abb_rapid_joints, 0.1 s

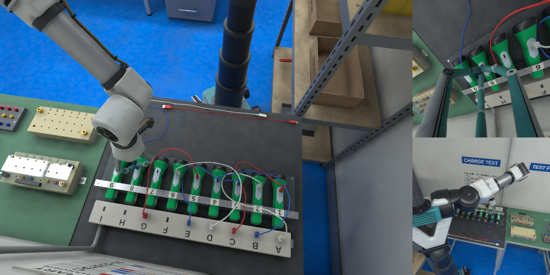R joints -58 108 9 112 73 -48 44, 365 -542 885, -6 -13 -99, 100 -3 -6, 0, tips 0 -6 199, 6 2 199, -6 4 199. Torso joints 518. Base. Camera 668 -429 1594, -39 16 -91, 40 92 0
MoveAbsJ [-57.7,108.1,8.6,112.1,72.7,-47.6,43.9], vmax, fine, tool0;
g_MoveTo 0.5;
Set_thumb [0.0,-6.3,199.1];
Set_index [5.9,2.5,198.9];
Set_middle [-6.3,3.6,199.0];
Set_torso [518.2];
Set_base [0.0,0.0,0.0];

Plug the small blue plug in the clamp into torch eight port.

MoveAbsJ [-57.7,108.5,8.8,111.8,74.0,-47.6,43.1], vmax, fine, tool0;
g_MoveTo 0.0;
Set_thumb [0.0,-0.3,196.6];
Set_index [-2.1,-1.1,195.4];
Set_middle [3.3,-1.8,195.6];
Set_base [0.2,0.0,0.0];
